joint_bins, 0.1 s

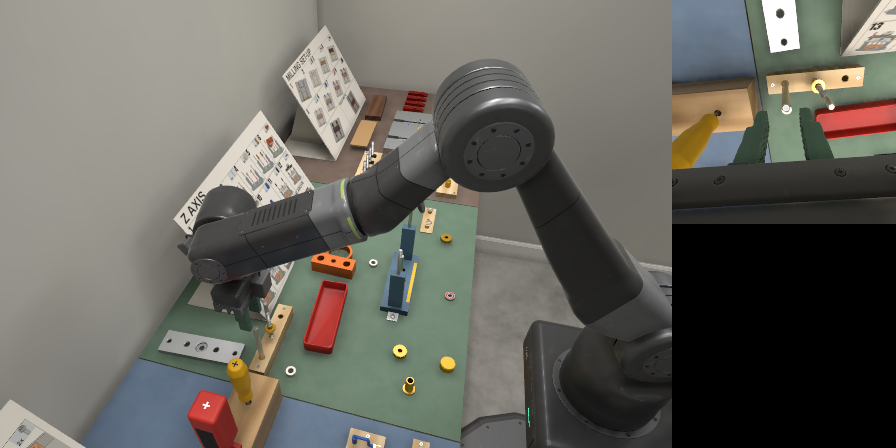R joints -12 49 64 0 67 13, 666 66 168, 0 0 -100, -1 -100 0, 30. Torso joints 481. Base. Camera 382 483 811, 21 -71 -67, -96 -27 -2

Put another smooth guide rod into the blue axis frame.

128 130 130 128 124 128 69 128 128 128 128
